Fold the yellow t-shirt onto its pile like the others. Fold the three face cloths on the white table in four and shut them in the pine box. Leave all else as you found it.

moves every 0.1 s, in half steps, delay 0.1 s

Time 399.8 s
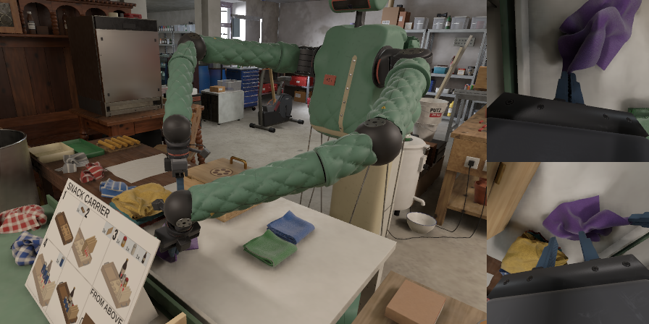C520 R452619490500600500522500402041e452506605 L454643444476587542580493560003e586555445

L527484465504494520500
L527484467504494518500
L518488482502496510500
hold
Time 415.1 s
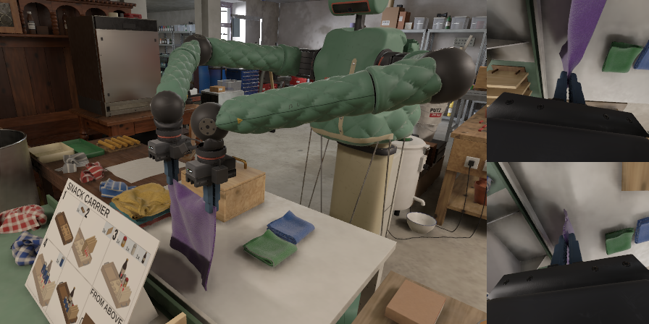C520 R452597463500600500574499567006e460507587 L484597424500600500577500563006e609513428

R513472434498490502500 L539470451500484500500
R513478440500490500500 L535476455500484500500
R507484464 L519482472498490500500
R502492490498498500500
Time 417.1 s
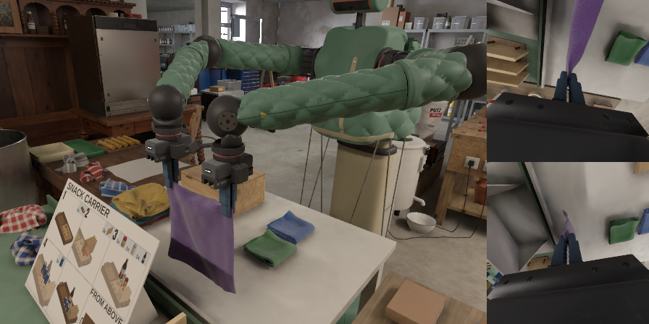C520 R455591446500600500568500573006e469508572 L493591411500600500568500573006e618511426

hold
hold
hold
hold
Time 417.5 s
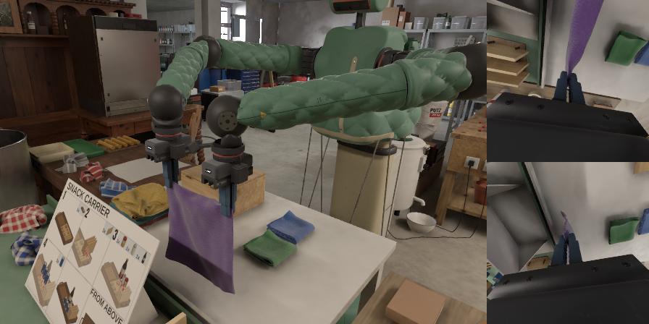C520 R455591446500600500568500573006e469508572 L493591411500600500568500573006e618511426

hold
hold
hold
hold
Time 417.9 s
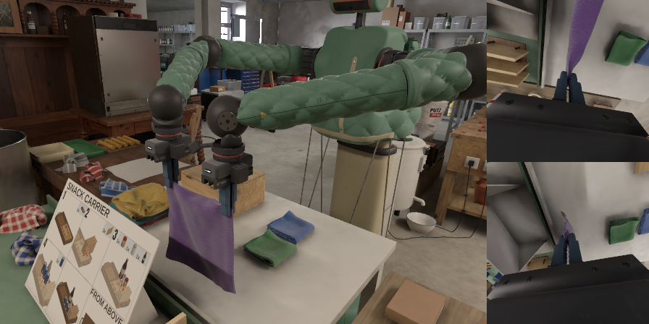C520 R455591446500600500568500573006e469508572 L493591411500600500568500573006e618511426

hold
hold
hold
hold
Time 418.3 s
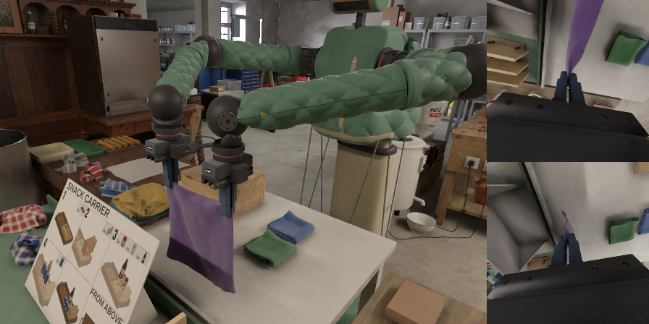C520 R455591446500600500568500573006e469508572 L493591411500600500568500573006e618511426

hold
hold
hold
R506530512496498504500 L508530510496500504500e490520502
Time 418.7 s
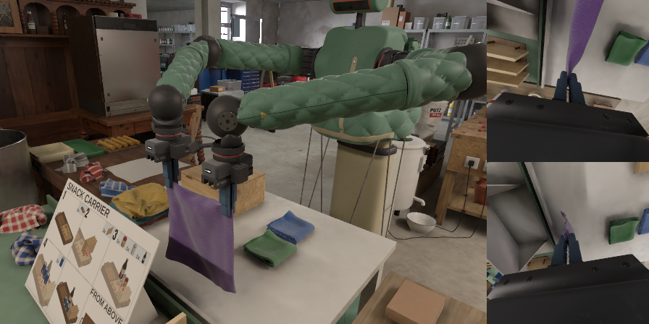C520 R455591446500600500568500573006e469508572 L493591411500600500568500573006e618511426

R514560520492498508500 L518560520490500508500e500528498
R525556532490500508500 L527556529490500508500
R533532539492502508500 L533532537492500508500
R537518543494500506500e488500518 L537518543494500506500
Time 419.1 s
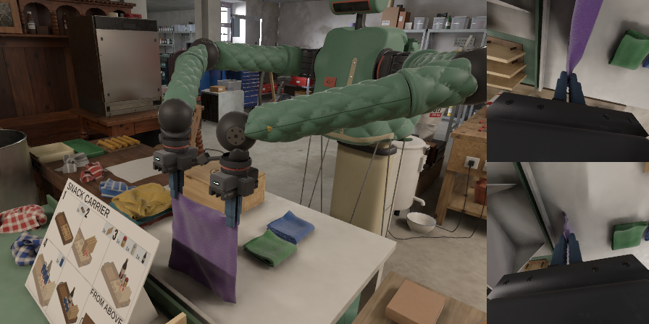C520 R458601450496600495567506574006e466511576 L496601414496600495568506573006e622513424

R539520545496500502500 L541518545
R539520545498500500500 L541520543
R537524543 L537524543500500500500
R533530537502500498500 L533530539502500498500
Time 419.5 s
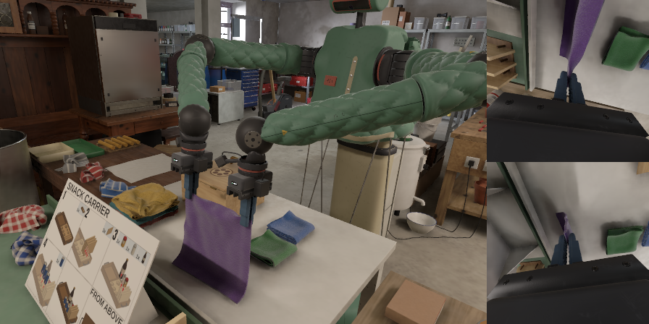C520 R466606459493599492567511573006e462508584 L505606423493599492568510573006e631514423

R531538537504500496500 L531538537504500496500
R531540535504500496500 L529538535504500496500e496524500
R531538535504500496500 L531540535504500496500e496524500
R527542533506500496500 L529542531506500496500e490528500
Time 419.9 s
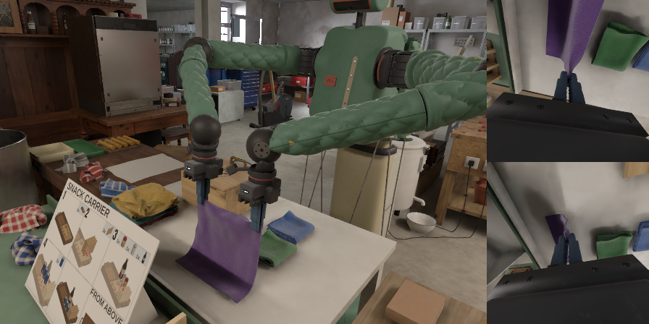C520 R473614467495600494568508573006e460510587 L512614431495600494568507573006e634517422

R525548530506500494500 L527546527506500496500e484528502
R523552526506500494500 L523550526506500494500
R518546522506500496500 L518546524506500494500
R512528516 L512530514
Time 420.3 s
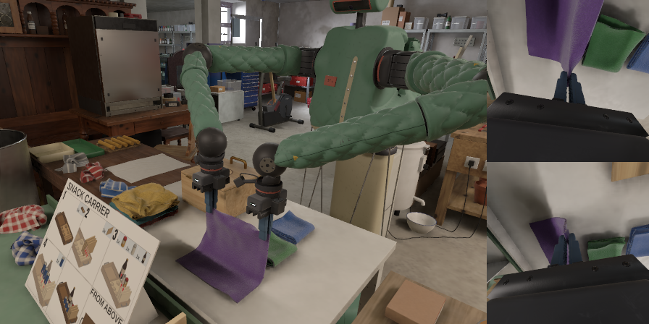C520 R479625472499600498568502573006e459516588 L517625437499600498568502573006e635521422

R504506508500500498500 L504506506
hold
hold
hold
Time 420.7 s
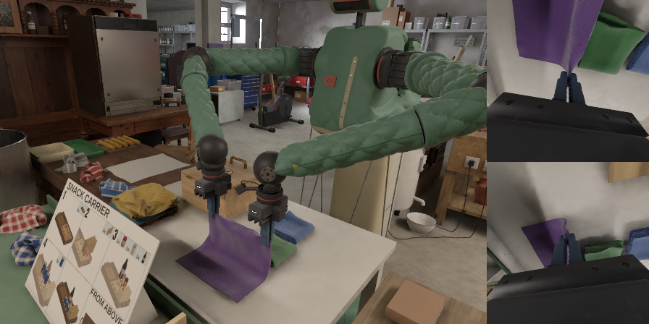C520 R480629474500600500568500573006e459519588 L519629439500600500568500573006e635524422

hold
hold
R498498502 L498498502
hold
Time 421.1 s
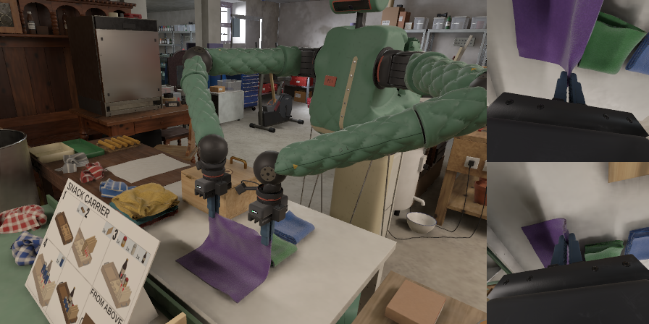C520 R480629474500600500568500573006e459519588 L519629438500600500568500573006e635524422

R500496504
hold
hold
R488508488506500496500 L492506490506500494500
R475518472512500490500 L482518478512500490500
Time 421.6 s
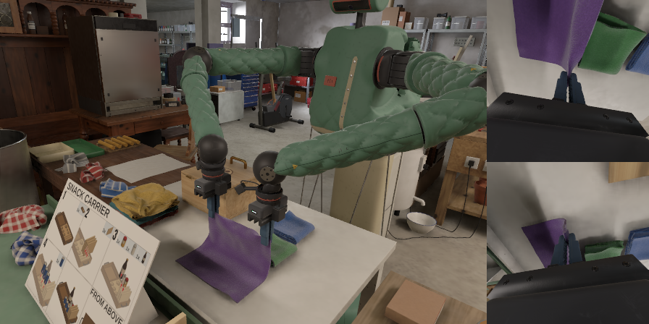C520 R479629474500600500568499573006e459519588 L518629438501600501568499573006e634524422

R473526467514500488500 L475526472514500488500
R473528471514500488500 L477528472512500488500
R475528474514500488500 L478528476512500488500
R476526476512500488500 L476526476512500488500e432536521
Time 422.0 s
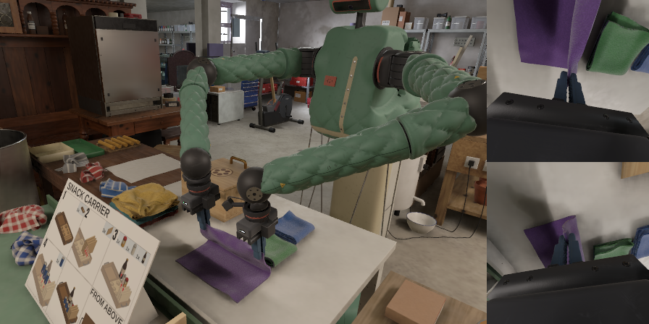C520 R473636466510599511567485572006e464528579 L513636431510599511567485573006e626529424

R478528478510500490500 L476526476512500490500e426540523
R476532476510500492500 L475528474510500490500e427544527
R475532474510500492500 L475532474508500492500e427550529
R475532474508500492500 L473534475508500492500e425550536
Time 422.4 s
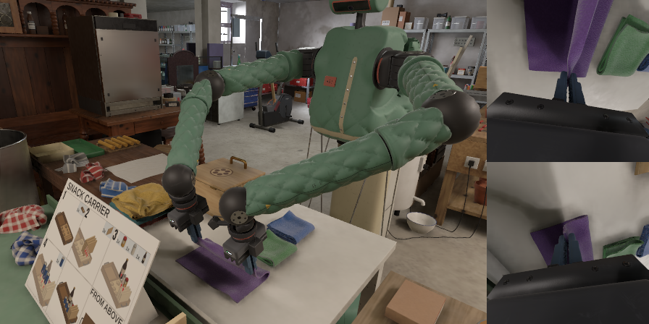C520 R468643460519596520565473571006e472539569 L507643425518596520565473571006e615535427

R476534476 L475534474
R478530478 L476530476
R488518492500498502500 L488516486
hold
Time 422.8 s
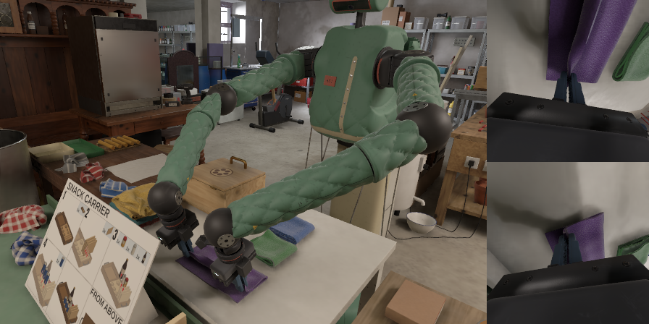C520 R463651454522595522564469570006e484549558 L502651420521595523564469570006e604542432

R500494506500500502500
L500496504
L500498502
hold
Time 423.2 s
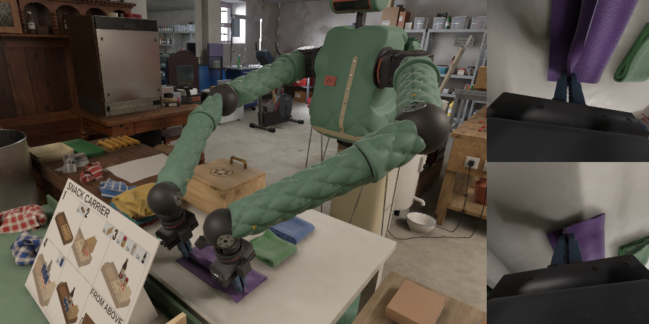C520 R462651454521595523564469570006e486550556 L502651420521595522565469570006e604543432

hold
hold
hold
R500496504490500508514 L500496502492500508514
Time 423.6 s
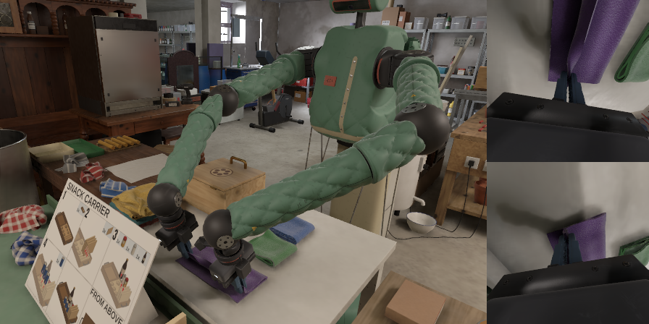C520 R462651454521595523564469570006e486550556 L502651419521595522565469570006e604543432

R500496502484500514500 L500496502484500514500
R498494504488500512500 L500494502488500510500
hold
hold
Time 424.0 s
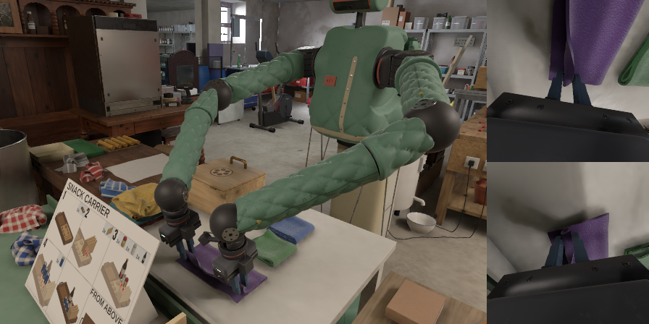C520 R462651454514598515566479572020e480546561 L502651419514598515566479572020e608541430

hold
hold
hold
hold
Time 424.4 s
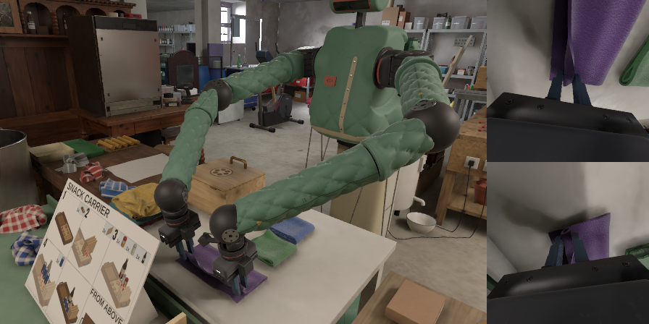C520 R462651454514598516566479572020e480546561 L501651419514598516566479572020e608541430

hold
R502496504
L502496502
R504496504
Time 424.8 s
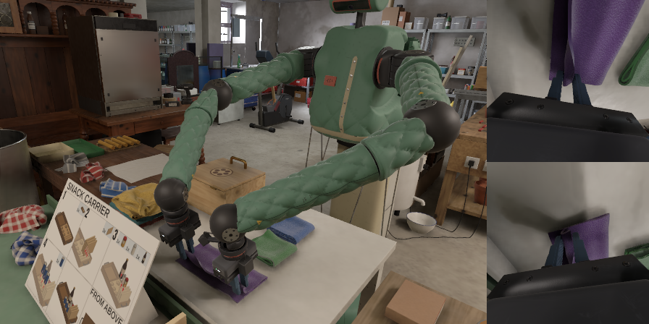C520 R462651454514598515566479572020e480546562 L502651419514598516566479572020e608541430

L502496504
hold
hold
R500496504
R496496500498500502500 L496496496496500502500
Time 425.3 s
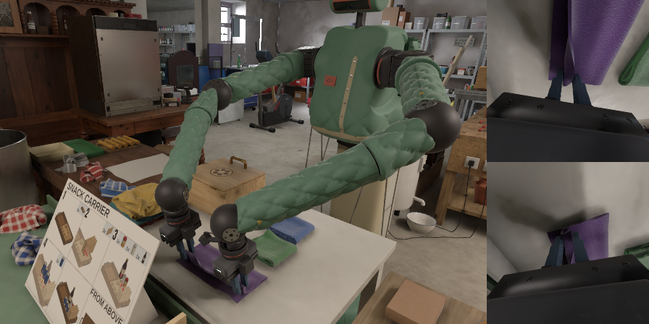C520 R462651454514598515566479572020e480546562 L502651419514598516566479572020e608541430

R488496490494500504500 L488496488492500506500
R482496482492500506500 L482494482492500508500e470510513
R482496482492500506500 L480494480492500506500
R482494482492500506500 L480492480494500504500
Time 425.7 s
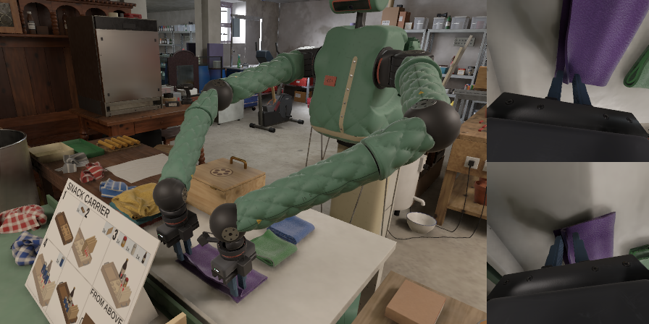C520 R460651452511599512567483572020e480546561 L499651417511599512567484572020e607540430

R482492484494500506500 L482492482496500504500
R484486484496500506500 L482488484494500504500
R486478486494500506500 L484480484494500506500
R486466488492500506500 L486466486492500506500
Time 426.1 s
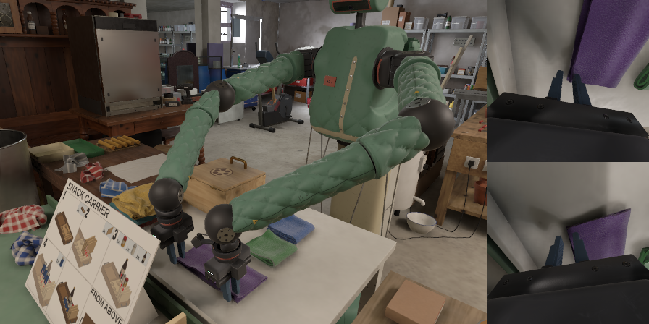C520 R456650447508599508567489573020e483547558 L495650412508599508567489573020e605540431

R486456490492500508500 L488454488490500508500
R492460494492500506500 L490460494e482494506
R498478498e527508471 L498480498496500502500
R500494502e535522467
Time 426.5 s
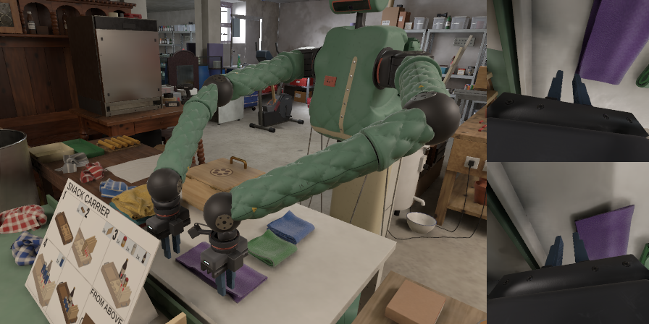C520 R453643444503600503568496573020e480541560 L492643409503600503568496573020e606536430

hold
hold
L500496502
R502490510500500500514 L502494504500498502520
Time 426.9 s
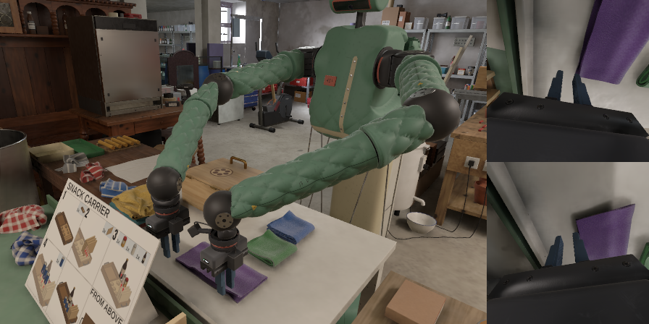C520 R453643444503600502568496574020e481540559 L492643409503600502568496573020e606535430

R509470534500500502500 L506490506500486502500
R515450560 L512486506502474502500
R515440572498500500500 L512482506502470502500
R520440576498500500500 L512484506500468502500
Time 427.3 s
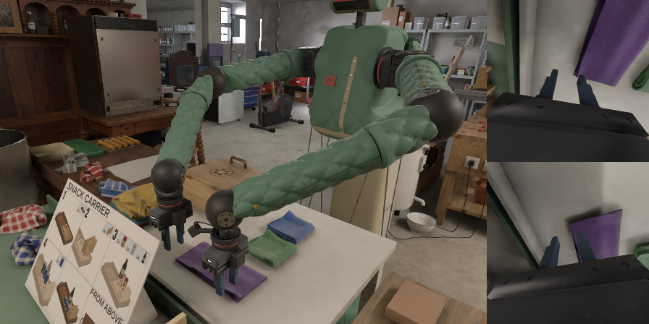C520 R454637450502600502568497573034e473533567 L493642409501600503560497580040e608534429

R519440572 L512486506500468500500
R519440572 L514488504502468500500
R517442572500500500500 L512486504502470502500
R517444572 L512486506502470502500e494504502
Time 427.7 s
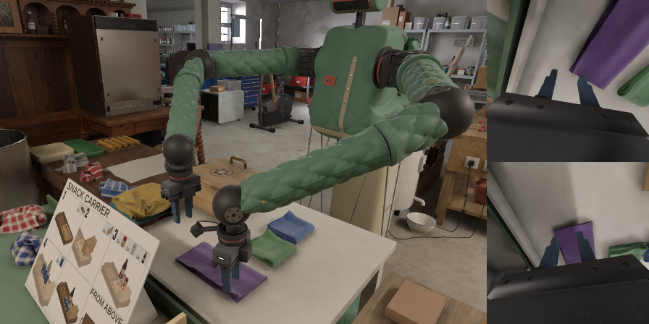C520 R459625466501600501568499574034e461519583 L496639410500600504539496592040e613533428

R519440574 L512486506502468502500e494502502
R519442574500500500500e481464548 L512484506500470502500
R517442574 L514484506500470502500
R519442574500500500500 L512486506502470502500
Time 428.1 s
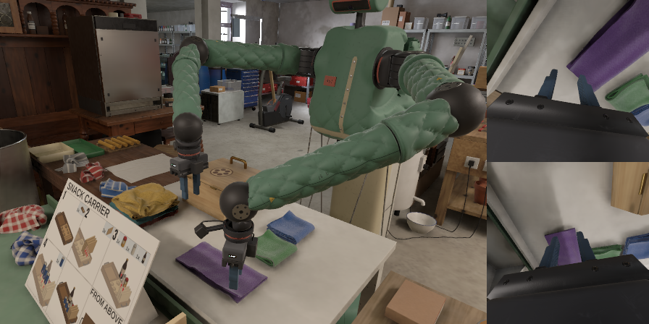C520 R462613481500600500568500574034e454507599 L498637411497600505516496599040e617530426

R522450576 L512492506502470500500
R524460578 L512496508502468500500
R528472583e487484556 L510500512504468502500
R532482585e489486554 L508504514506470502500
